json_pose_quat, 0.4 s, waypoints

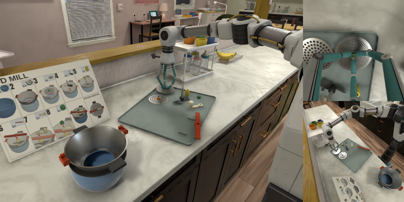R 706 -338 31, 0 0 -100, -17 -99 0, 13, tips 0 -12 199, 11 6 199, -11 7 199. Base. Camera 24 437 504, 63 -61 -48, -69 -72 2
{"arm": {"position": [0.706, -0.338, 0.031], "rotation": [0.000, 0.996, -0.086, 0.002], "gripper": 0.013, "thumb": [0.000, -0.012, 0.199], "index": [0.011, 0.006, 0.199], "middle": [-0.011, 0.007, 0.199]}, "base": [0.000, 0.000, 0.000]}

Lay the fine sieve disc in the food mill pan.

{"arm": {"position": [0.704, -0.334, 0.055], "rotation": [0.000, 0.996, -0.085, 0.001], "gripper": 0.000, "thumb": [0.000, -0.004, 0.196], "index": [0.000, 0.000, 0.195], "middle": [0.001, -0.001, 0.194]}}
